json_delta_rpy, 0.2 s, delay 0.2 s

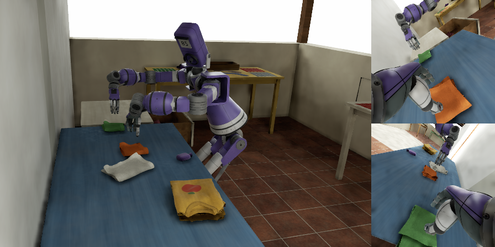R 579 -163 926, -1 0 -100, 8 100 0, 50, tips 15 17 124, 21 81 126, 4 83 125, -12 83 122. L 513 249 926, 0 0 -100, -14 99 0, 61, tips 15 -11 125, 21 -86 126, 4 -88 125, -12 -88 122. Base. Camera 734 1923 1560, -27 -91 -32, -96 27 5

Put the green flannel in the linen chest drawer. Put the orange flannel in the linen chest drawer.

{"right": {"position": {"x": 4.6, "y": 3.1, "z": -24.3}, "rotation": {"roll": -0.1, "pitch": 0.3, "yaw": 1.2}, "grip": 0.59}, "left": {"position": {"x": 1.3, "y": -3.4, "z": -22.8}, "grip": 0.70}}
